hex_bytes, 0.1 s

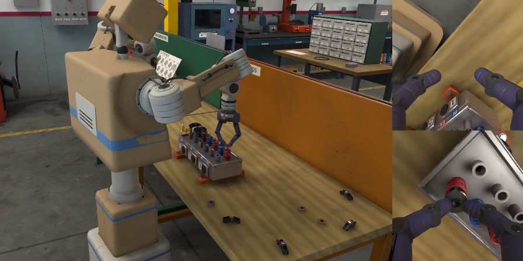R 143 588 1363, 1 100 0, -94 1 34, 12, tips 0 -15 146, 0 14 146. L -206 548 1628, 0 100 0, 34 0 94, 37, tips 0 27 146, 0 -26 146. Base. Camera 750, 1 37 93, 100 -3 0

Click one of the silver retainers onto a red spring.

80180085181B7F9801FFF800800800800800800800800800800800800B4F800800800800800800800800800
